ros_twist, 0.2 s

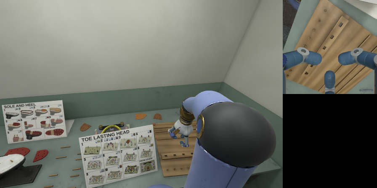R 375 -137 238, 0 1 -100, 100 -1 0, 29, tips 0 -23 132, 20 12 132, -20 11 132. Base. Camera 28 137 807, 82 -14 -56, -16 -99 0

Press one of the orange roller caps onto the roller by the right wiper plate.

twist: {linear: {x: -0.072, y: -0.199, z: -0.109}, angular: {x: 0.00, y: 0.01, z: -0.21}}
gripper: {position: 0.030}
thumb: {thumb_x: 0.000, thumb_y: 0.000, thumb_z: 0.000}
index: {index_x: 0.000, index_y: 0.000, index_z: 0.000}
middle: {middle_x: 0.000, middle_y: 0.000, middle_z: 0.000}
cmd_vel: {linear: {x: 0.000, y: 0.000}, angular: {z: 0.00}}
